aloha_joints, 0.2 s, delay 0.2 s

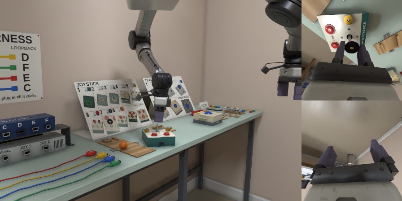R joints 59 -6 -88 50 62 -74 60, 537 87 247, 0 0 -100, 0 100 0, 94. L joints -24 53 -56 114 7 -61 63, 49 285 110, -5 4 -100, 6 100 3, 36. Torso joints 736. Base. Camera -45 -825 362, 5 99 -15, 100 -5 1
[-0.415, 0.925, -0.977, 1.998, 0.130, -1.067, 1.103, 0.38, 1.022, -0.101, -1.537, 0.877, 1.083, -1.299, 1.039, 1.00, 0.736, 0.000, 0.000, 0.000]

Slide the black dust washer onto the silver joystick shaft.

[-0.394, 0.901, -0.993, 1.969, 0.139, -1.071, 1.065, 0.29, 1.022, -0.101, -1.537, 0.877, 1.083, -1.299, 1.038, 1.00, 0.736, 0.000, 0.000, 0.000]
